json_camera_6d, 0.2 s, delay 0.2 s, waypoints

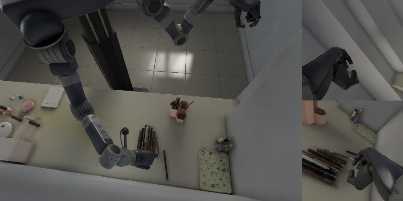R -21 269 759, 7 33 94, 99 8 -10, 5, tips 17 32 107, 18 61 107, 7 43 74, -10 40 66, -21 39 60. L 422 -317 675, 40 78 49, -43 -31 85, 10, tips 17 -29 107, 18 -65 108, 7 -44 74, -10 -40 66, -22 -39 59. Camera 841, -5 -45 -89
{"right": {"position": [-0.021, 0.269, 0.759], "rotation": [0.113, -0.942, 0.317, 0.991, 0.084, -0.101], "gripper": 0.005, "thumb": [0.017, 0.032, 0.107], "index": [0.018, 0.061, 0.107], "middle": [0.007, 0.043, 0.074], "ring": [-0.010, 0.040, 0.066], "little": [-0.021, 0.039, 0.060]}, "left": {"position": [0.422, -0.317, 0.675], "rotation": [-0.809, 0.547, -0.214, -0.433, -0.309, 0.847], "gripper": 0.010, "thumb": [0.017, -0.029, 0.107], "index": [0.018, -0.065, 0.108], "middle": [0.007, -0.044, 0.074], "ring": [-0.010, -0.040, 0.066], "little": [-0.022, -0.039, 0.059]}}

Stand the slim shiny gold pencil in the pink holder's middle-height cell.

{"right": {"position": [-0.021, 0.269, 0.759], "rotation": [0.112, -0.942, 0.317, 0.991, 0.084, -0.102], "gripper": 0.005, "thumb": [0.017, 0.032, 0.107], "index": [0.018, 0.061, 0.107], "middle": [0.007, 0.043, 0.074], "ring": [-0.010, 0.040, 0.066], "little": [-0.021, 0.039, 0.059]}, "left": {"position": [0.430, -0.328, 0.672], "rotation": [-0.789, 0.566, -0.240, -0.472, -0.309, 0.826], "gripper": 0.011, "thumb": [0.017, -0.029, 0.108], "index": [0.018, -0.065, 0.108], "middle": [0.007, -0.044, 0.074], "ring": [-0.010, -0.040, 0.066], "little": [-0.021, -0.039, 0.059]}}
